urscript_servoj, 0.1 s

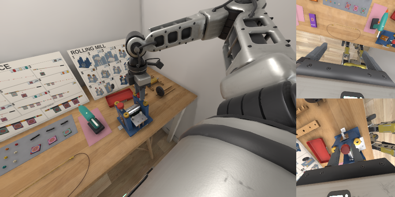R joints 119 57 -120 121 -80 78 159, 375 -233 154, 0 0 -100, -98 18 0, 36. L joints 136 51 -102 111 -54 102 -119, 342 207 352, 0 0 -100, 0 -100 0, 110. Torso joints 390. Base. Head -40 46. Camera 102 -52 465, 53 -45 -72, -64 -77 0
servoj([2.0736, 0.9958, -2.0988, 2.1044, -1.3897, 1.3544, 2.7668]) # right
rq_move(171) # right
servoj([2.3775, 0.8961, -1.7804, 1.9419, -0.9501, 1.7881, -2.0784]) # left
rq_move(0) # left
set_torso([0.390])
set_base([0.000, 0.000, 0.0000])
set_head([-0.6990, 0.8038])

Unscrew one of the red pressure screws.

servoj([2.0629, 1.0005, -2.0838, 2.1045, -1.3924, 1.3625, 2.4661]) # right
rq_move(255) # right
servoj([2.3784, 0.8954, -1.7800, 1.9409, -0.9492, 1.7891, -2.0784]) # left
set_base([0.000, 0.000, 0.0003])
